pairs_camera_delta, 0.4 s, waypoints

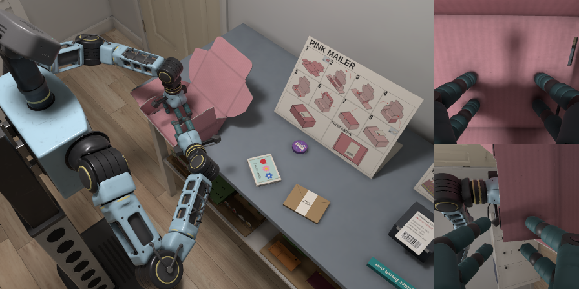R -114 -51 1342, -35 -53 77, 15 78 60, 38, tips 18 -25 131, 19 30 132, -19 25 131, -19 -25 131. L -145 -110 1549, 4 60 80, -60 -63 50, 65, tips 19 39 131, 19 -42 131, -19 -41 131, -19 40 131. Base. Camera 1981, -4 -60 -80

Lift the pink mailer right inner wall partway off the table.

R: position x=-9 y=-10 z=+10 rotation rx=+0.4 ry=-0.4 rz=-0.4 grip=-5 thumb thumb_x=+0 thumb_y=+0 thumb_z=+0 index index_x=+0 index_y=-6 index_z=-2 middle middle_x=+0 middle_y=+0 middle_z=+0 ring ring_x=+0 ring_y=+0 ring_z=+0 | L: position x=-1 y=+5 z=+9 rotation rx=-0.1 ry=+0.1 rz=-0.1 grip=+4 thumb thumb_x=+0 thumb_y=+4 thumb_z=+0 index index_x=+0 index_y=-1 index_z=+0 middle middle_x=+0 middle_y=-1 middle_z=+0 ring ring_x=+0 ring_y=+3 ring_z=+0 | base forward=+0 left=+0 turn_left=+0.0
